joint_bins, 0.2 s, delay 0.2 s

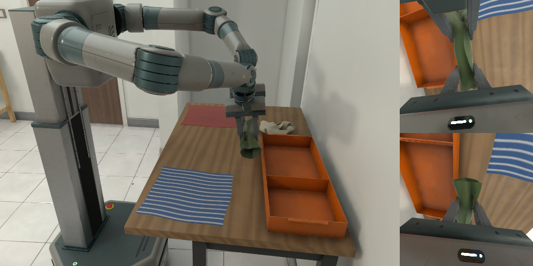R joints 87 34 -102 94 84 -62 -26, 672 -129 106, 14 20 -97, -99 4 -14, 39. L joints 90 14 -107 83 -91 59 -23, 676 -34 107, 13 -21 -97, -99 4 -14, 39. Torso joints 774. Base. Camera 639 -1117 625, -13 88 -45, 99 14 -1

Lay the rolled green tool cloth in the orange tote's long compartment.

129 124 128 112 136 130 112 59 126 121 131 109 132 130 116 59 127 128 128 128
